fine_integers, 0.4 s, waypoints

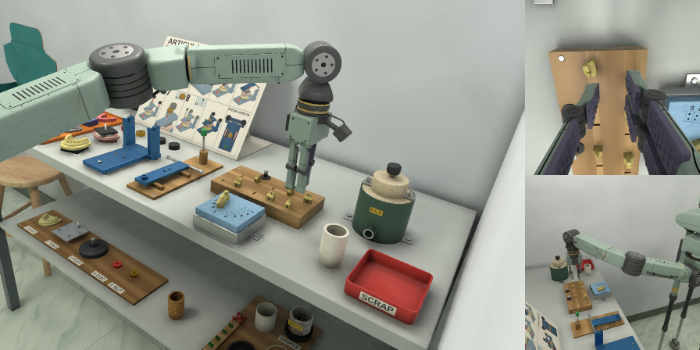R 679 -466 91, -1 0 -100, -94 33 1, 26. Base. Camera -88 -561 461, 88 20 -43, 27 -96 10
67867,-46556,9120,18165,-25554,-160,2638,0,0,0

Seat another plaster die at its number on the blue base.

69904,-49230,5789,20183,-24079,-21,2639,-8,29,0
